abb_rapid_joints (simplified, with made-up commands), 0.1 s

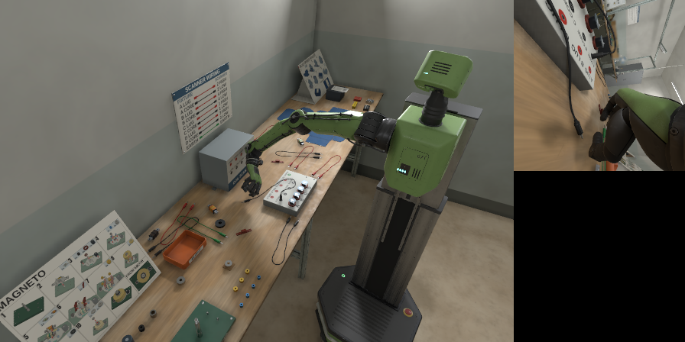R joints -45 70 46 73 -4, 243 -618 48, 69 -14 -71, 30 95 11, 13, tips 17 27 107, 17 67 108, 6 44 75, -10 40 66. Torso joints 748. Base. Camera 1107 136 1059, -62 -50 -61, -61 79 -1
MoveAbsJ [-45.0,70.0,46.2,73.0,-3.7], v10, fine, tool0;
g_MoveTo 13.3;
Set_thumb [17.2,27.1,106.6];
Set_index [17.3,67.0,107.8];
Set_middle [6.3,43.9,74.6];
Set_ring [-10.1,40.3,65.7];
Set_torso [748.3];
Set_base [0.0,0.0,0.0];

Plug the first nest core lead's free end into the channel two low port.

MoveAbsJ [-46.2,70.6,47.9,70.0,-2.5], v150, fine, tool0;
g_MoveTo 13.6;
Set_thumb [17.1,26.4,107.1];
Set_index [17.0,66.4,107.2];
Set_middle [6.2,43.9,74.8];
Set_ring [-10.2,39.8,65.2];
